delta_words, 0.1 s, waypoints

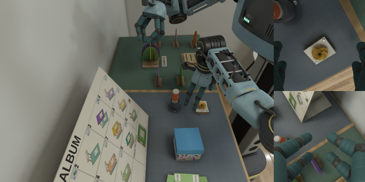R 10 340 615, -35 81 -46, -80 0 60, 21, tips 19 -19 131, 19 19 131, -19 19 131, -19 -19 131. L 207 533 487, 0 100 0, 67 0 75, 112, tips 19 66 131, 19 -66 131, -19 -66 131, -19 66 131. Base. Camera 600, -6 71 70, 100 8 0

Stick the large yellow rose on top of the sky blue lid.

R right 0 tipaway 0 open 1i500501500m500501500r500501500 L down 7 tipaway 0 close 19t500488500i500512500m500512500r500488500 B500500500
